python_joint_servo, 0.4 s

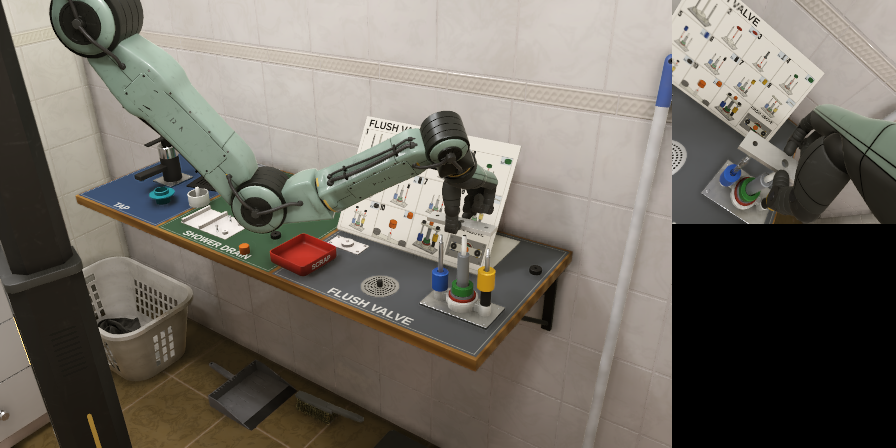R joints 42 31 86 33 -96 -52, 610 -313 191, 0 1 -100, 94 35 1, 13, tips 23 33 128, 24 78 130, 8 54 78, -14 50 69. Torso joints 776. Base. Camera -185 -1135 802, 46 75 -47, 84 -55 -6
arm.servo_j([0.728, 0.538, 1.499, 0.570, -1.677, -0.913])
arm.gripper.move(0.013)
arm.move_thumb(0.023, 0.033, 0.128)
arm.move_index(0.024, 0.078, 0.130)
arm.move_middle(0.008, 0.054, 0.078)
arm.move_ring(-0.014, 0.050, 0.069)
torso.move(0.776)
base.move(0.000, 0.000, 0.000)

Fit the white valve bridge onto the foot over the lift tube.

arm.servo_j([0.734, 0.537, 1.466, 0.553, -1.638, -0.911])
arm.gripper.move(0.009)
arm.move_thumb(0.022, 0.035, 0.127)
arm.move_index(0.024, 0.073, 0.129)
